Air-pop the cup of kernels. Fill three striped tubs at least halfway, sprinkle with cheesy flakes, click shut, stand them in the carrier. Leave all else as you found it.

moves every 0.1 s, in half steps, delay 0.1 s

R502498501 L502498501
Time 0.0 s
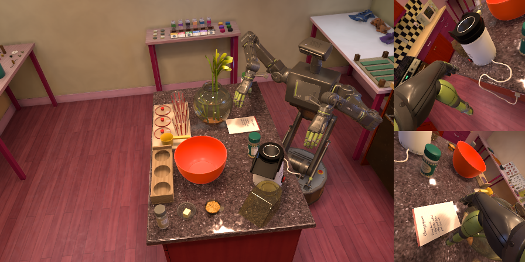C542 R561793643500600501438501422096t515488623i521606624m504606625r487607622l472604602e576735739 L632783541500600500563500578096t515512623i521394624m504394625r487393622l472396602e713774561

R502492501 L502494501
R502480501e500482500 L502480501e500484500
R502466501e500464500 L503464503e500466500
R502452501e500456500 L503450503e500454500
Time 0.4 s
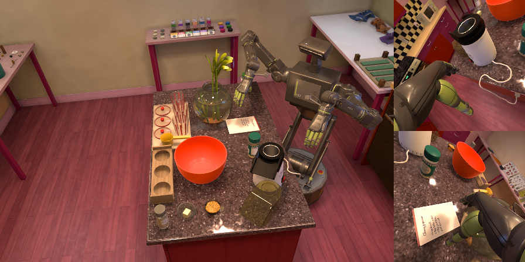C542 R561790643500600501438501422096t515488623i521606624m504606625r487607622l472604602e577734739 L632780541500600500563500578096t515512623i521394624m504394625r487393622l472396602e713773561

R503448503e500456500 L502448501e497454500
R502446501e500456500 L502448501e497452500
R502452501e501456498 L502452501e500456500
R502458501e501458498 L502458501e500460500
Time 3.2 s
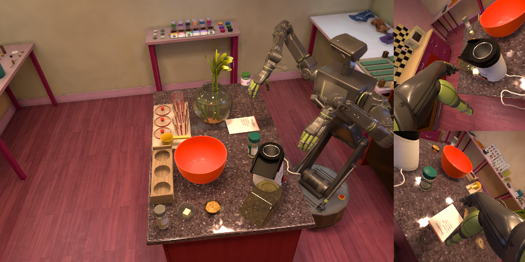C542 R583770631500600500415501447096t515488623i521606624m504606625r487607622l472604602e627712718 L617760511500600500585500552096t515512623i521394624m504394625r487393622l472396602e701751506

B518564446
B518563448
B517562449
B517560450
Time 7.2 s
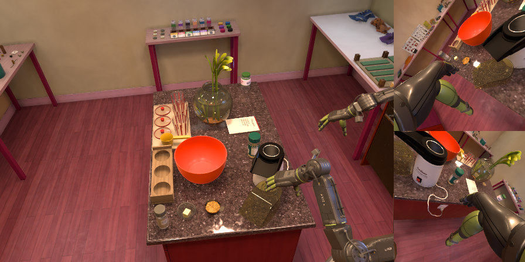C542 R657770537501600500410501543096t515488623i521606624m504606625r487607622l472604602e753712545 L573760445500600500590500456096t515512623i521394624m504394625r487393622l472396602e612751371

B498509494
B499504497
B500506495
B500513489
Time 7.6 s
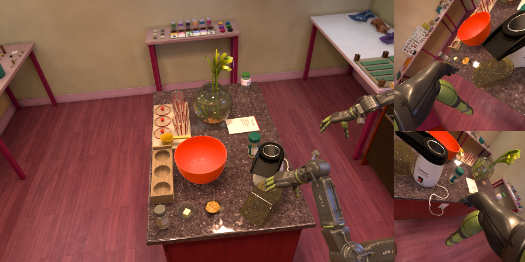C542 R658770535501600500411501545096t515488623i521606624m504606625r487607622l472604602e755712540 L573760444500600500589500454096t515512623i521394624m504394625r487393622l472396602e609751369

B500522482
B499530477
B499537472
B499543466
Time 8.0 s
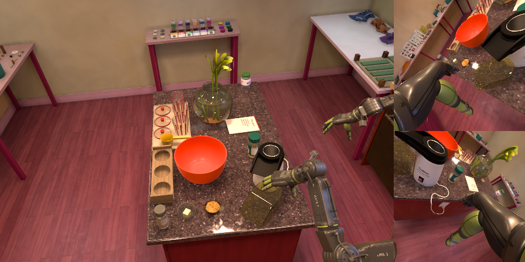C542 R660770529501600500413501550096t515488623i521606624m504606625r487607622l472604602e756712530 L570760444500600500586500449096t515512623i521394624m504394625r487393622l472396602e602751366

B500548461
B500553458
B501557455
B501560452
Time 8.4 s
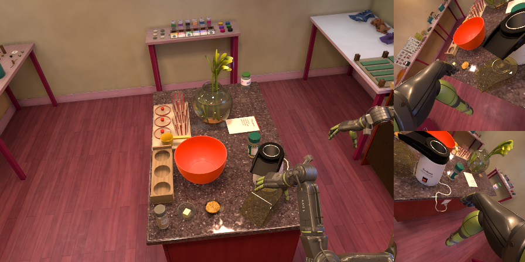C542 R662770517500600500420501560096t515488623i521606624m504606625r487607622l472604602e758712507 L562759443500600500579500439096t515512623i521394624m504394625r487393622l472396602e586751362

B501562450
B500563450
B500564450
B501563450
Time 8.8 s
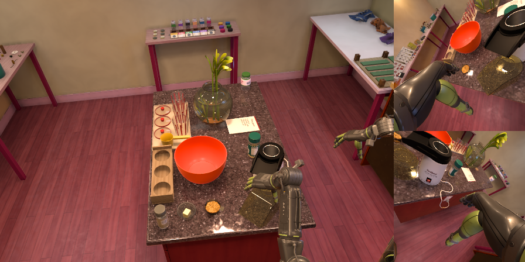C542 R662770500501600500430501571096t515488623i521606624m504606625r487607622l472604602e756712477 L552760442500600500569500428096t515512623i521394624m504394625r487393622l472396602e565751359

B501561452
B500558454
B500554457
B500550460
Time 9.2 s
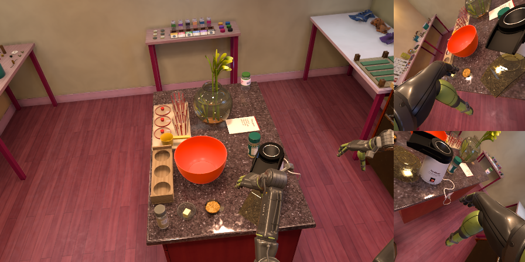C542 R660770485501600500441501581096t515488623i521606624m504606625r487607622l472604602e749712448 L543760443500600500558500419096t515512623i521394624m504394625r487393622l472396602e543751360

B500544465
B500538469
B500532474
B500525480
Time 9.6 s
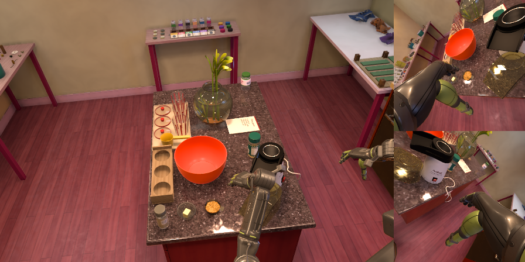C542 R657770474501600500450501587096t515488623i521606624m504606625r487607622l472604602e742712427 L536760445500600500549500413096t515512623i521394624m504394625r487393622l472396602e527751362

B499517487
B499509493
B500505497
B503507496
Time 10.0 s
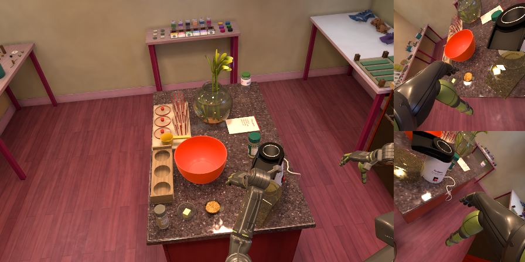C542 R656770470501600500453501588096t515488623i521606624m504606625r487607622l472604602e738713418 L534760445500600500546500411096t515512623i521394624m504394625r487393622l472396602e520751363

B506515491
B509525485
B511534481
B514541477
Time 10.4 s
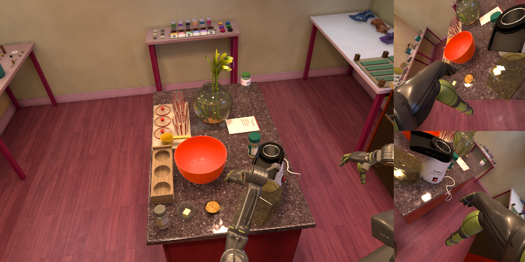C542 R654770470500600499456501590096t515488623i521606624m504606625r487607622l472604602e733712415 L531759449499600500543500410096t515512623i521394624m504394625r487393622l472396602e514751366

B516548473
B518553470
B520556467
B522559465
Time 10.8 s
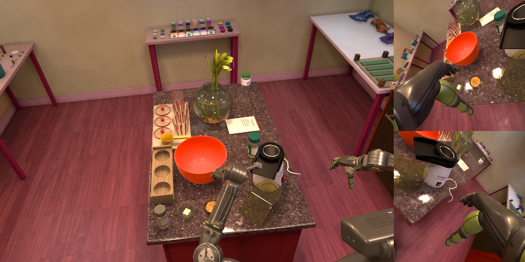C542 R640770465500600500463501593096t515488623i521606624m504606625r487607622l472604602e717712405 L516760454500600500536500407096t515512623i521394624m504394625r487393622l472396602e495751373

B522561464
B522561465
B522560465
B521558467
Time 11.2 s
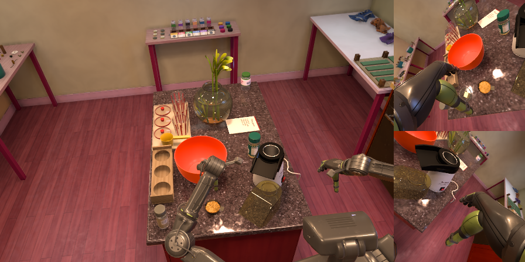C542 R624770462500600499474501597096t515488623i521606624m504606625r487607622l472604602e695712394 L500760465500600500525500403096t515512623i521394624m504394625r487393622l472396602e471751386

B519554469
B517550471
B515544474
B513537478
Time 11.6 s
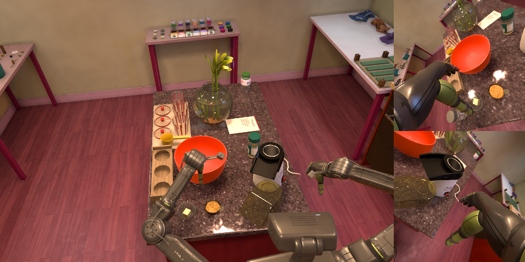C542 R610770460501600499483501599096t515488623i521606624m504606625r487607622l472604602e674712385 L486760475500600500516500401096t515512623i521394624m504394625r487393622l472396602e450751399

B511529483
B508521488
B504513493
hold
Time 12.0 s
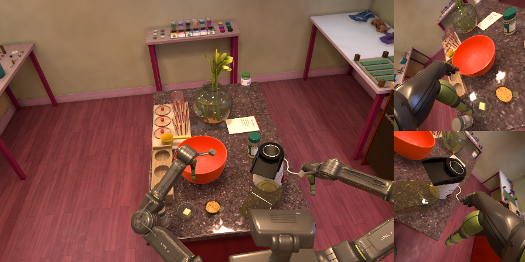C542 R603770460501600499488501599096t515488623i521606624m504606625r487607622l472604602e662713382 L480760480500600500511500401096t515512623i521394624m504394625r487393622l472396602e439751408

hold
hold
hold
hold
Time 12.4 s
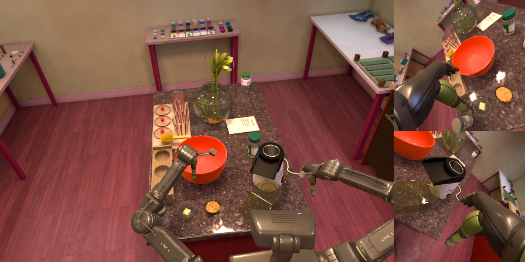C542 R604770459500600500488500599096t515488623i521606624m504606625r487607622l472604602e661712381 L481759480500600500511500401096t515512623i521394624m504394625r487393622l472396602e438751409

hold
hold
hold
hold
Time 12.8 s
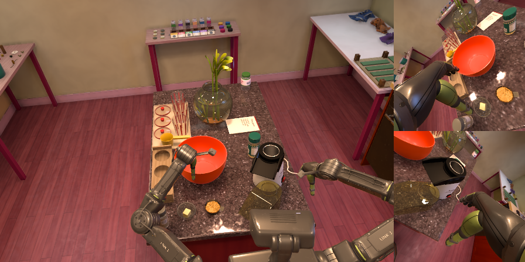C542 R603770460500600499488501599096t515488623i521606624m504606625r487607622l472604602e660712382 L480760480500600500511500401096t515512623i521394624m504394625r487393622l472396602e438751409

hold
E503504
E518519
E537537
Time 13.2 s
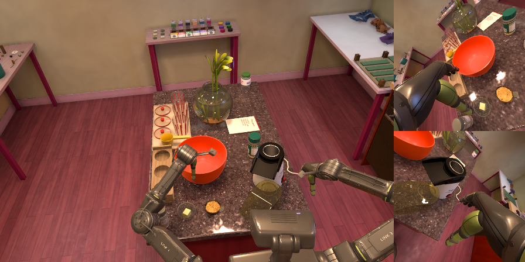C542 R603770460500600499488501599096t515488623i521606624m504606625r487607622l472604602e660712382 L481760480500600500511500401096t515512623i521394624m504394625r487393622l472396602e438751409

E545544
E534534
hold
hold
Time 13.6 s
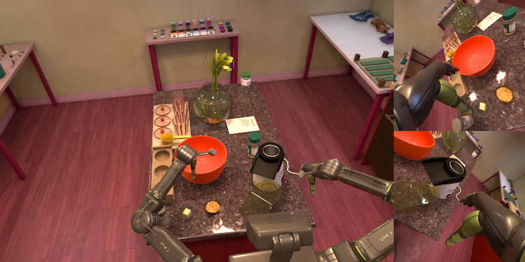C542 R603770460500600499488501599096t515488623i521606624m504606625r487607622l472604602e660712382 L481760480500600500511500401096t515512623i521394624m504394625r487393622l472396602e438751409

hold
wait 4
R502498498
R506496497500502502500
R514492497501504506500
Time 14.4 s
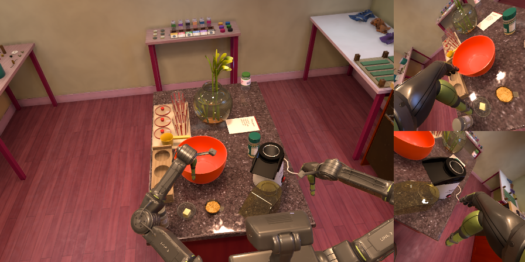C542 R603770460500600499488501599096t515488623i521606624m504606625r487607622l472604602e661712382 L481760480500600500511500401096t515512623i521394624m504394625r487393622l472396602e438751409

R522492496501506508500e516514481
R531492495501506510500e518516476
R533490495501506514500e525524474
R535492493502508518500e531536473
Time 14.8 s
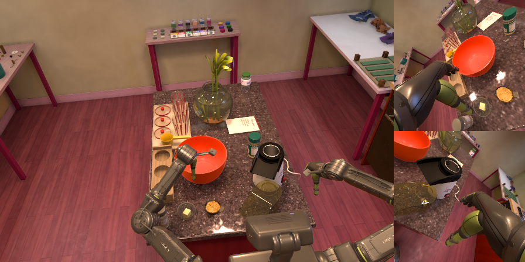C542 R608769459494600500492499600096t515488623i521606624m504606625r487607622l472604602e664716378 L481760480500600500511500401096t515512623i521394624m504394625r487393622l472396602e438751409

R537496493502508520500e533542471
R535498491500506524500e533548473
R531500493500504526500e532556475
R523504494501502528500e532564481
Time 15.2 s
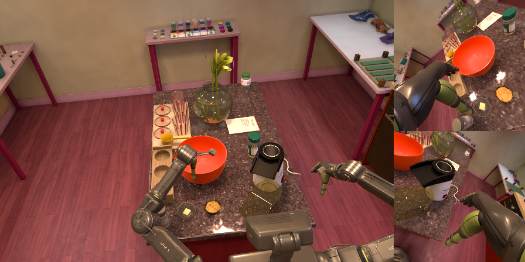C542 R615768459478598502497498600096t515488623i521606624m504606625r487607622l472604602e671725371 L481759480500600500511500401096t515512623i521394624m504394625r487393622l472396602e437751409

R513506495501498530500e531570489
R502508496501494530500e528576499
R490512499501490532500e523578508
R476510500499486532500e518576518
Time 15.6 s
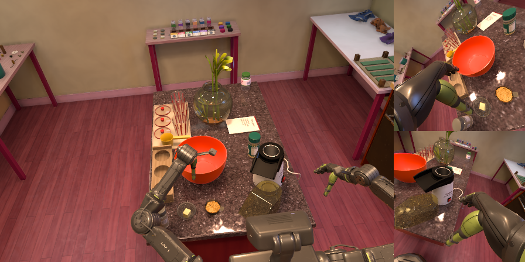C542 R617769458457590502496496600096t515488623i521606624m504606625r487607622l472604602e678741368 L481759480500600500511500401096t515512623i521394624m504394625r487393622l472396602e438751409

R462508502501482530500e513576529
R449506503501480528500e506568543
R440502502502476524500e501562550
R430498501502474522500e495558558
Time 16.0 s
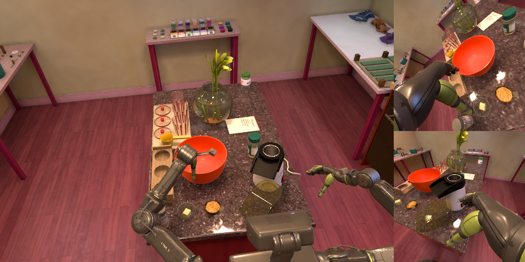C542 R609771459437577495485493599096t515488623i521606624m504606625r487607622l472604602e681757374 L481760480500600500511500401096t515512623i521394624m504394625r487393622l472396602e438751409

R424494499504472520500e490546563 Le500500498
R420488496504470516500e486534567
R418484492505470513500e481520571
R419486490505470509500e480508566
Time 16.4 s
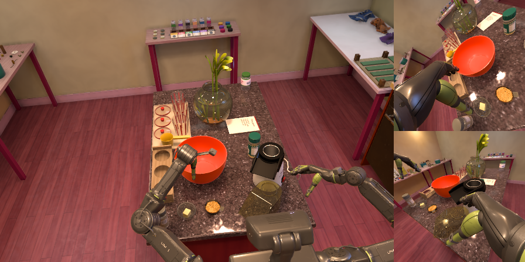C542 R593769459428567482465488593096t515488623i521606624m504606625r487607622l472604602e679767387 L481760480500600500511500401096t515512623i521394624m504394625r487393622l472396602e437751409

R423484487505472507500e478502560
R429484483506474503500e474496560
R435488482506478501500e477492550
R443488483504480500500e478486546
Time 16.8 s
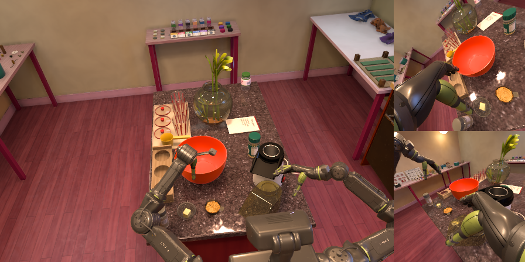C542 R577767456431565469447482583096t515488623i521606624m504606625r487607622l472604602e674767401 L481759480500600500511500401096t515512623i521394624m504394625r487393622l472396602e437751409

R451490483504482498500e478484540
R461492484504486496500e481488534
R469494487504488498500e484488525 Le500498500
R479496490502492498500e488490517
